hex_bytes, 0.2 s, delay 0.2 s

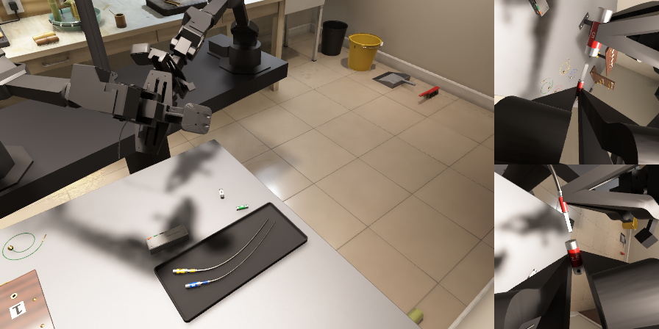R -154 411 598, 13 66 74, 18 -75 64, 9. L -204 410 632, -39 49 -78, -14 -87 -48, 3. Camera 659, 1 67 74, 100 -1 0

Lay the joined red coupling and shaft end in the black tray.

800800800800800800EEC7FE80D7FC7F97FD7FCFFF
